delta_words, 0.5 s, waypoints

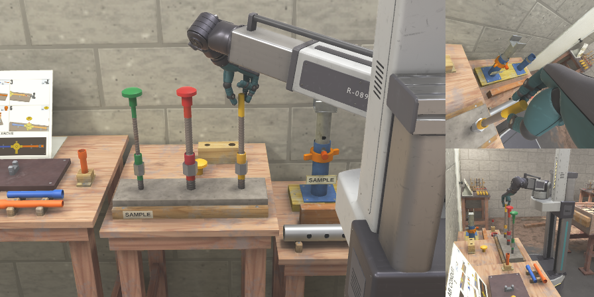R 40 480 1325, 1 100 0, 84 -1 55, 23, tips 15 28 122, 23 65 123, 7 66 122, -8 29 68, -17 31 60. Base. Camera 1566, -1 43 90, 100 2 0

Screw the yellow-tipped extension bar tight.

R right 1 ccw 54 open 1t500501500i501502500m499501500r499502509l500501510 B500500500
